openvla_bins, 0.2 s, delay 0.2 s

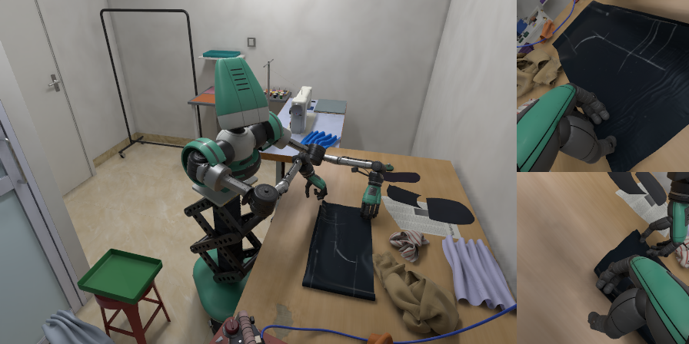R 265 116 1527, -14 85 51, 99 12 7, 36, tips 15 21 124, 24 72 125, 6 72 125, -10 40 66, -21 39 60. L 490 192 1466, 1 86 51, 43 -46 78, 26, tips 15 -27 124, 21 -67 125, 4 -69 125, -13 -64 122, -28 -66 110. Base. Camera 1731, -1 -86 -51

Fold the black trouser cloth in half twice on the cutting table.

123 131 110 128 133 125 96 128 128 128 128 128 128 128 128 128 128 128 128 128 128 128 127 122 125 128 124 126 71 128 128 128 128 128 128 128 128 128 128 128 128 128 128 128 128 128 128
